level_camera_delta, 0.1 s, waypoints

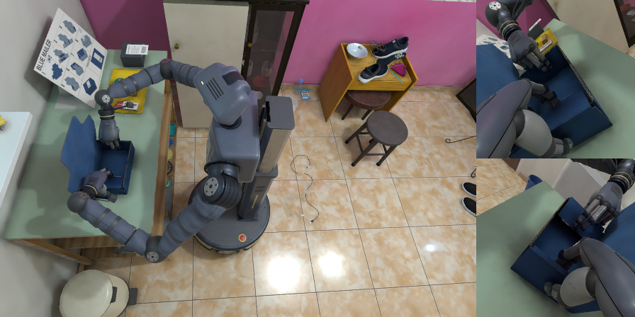R -460 1136 655, 0 100 -9, 12 -9 -99, 4, tips 16 35 124, 23 54 124, 7 54 122, -10 44 56, -22 41 50. L -457 1123 455, -1 98 18, 2 18 -98, 56, tips 15 -12 125, 23 -82 126, 6 -84 125, -10 -40 63, -21 -39 56. Base. Camera 1184, 7 88 47, 100 -8 0

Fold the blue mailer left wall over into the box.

R500507501499500499497t500523491i498488494m499496498r500499500l500500500 L499503498491500500493t500496499i500504499m500504499r500500500l501500502
